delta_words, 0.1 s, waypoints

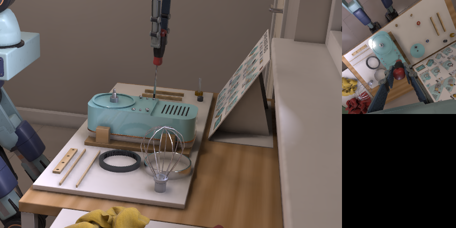R -10 343 1483, 0 100 1, 43 -1 90, 31. Base. Camera 1366, 2 35 93, 100 -6 0

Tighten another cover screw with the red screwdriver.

R left 1 down 4 near 2 cw 13 close 9 B500500500
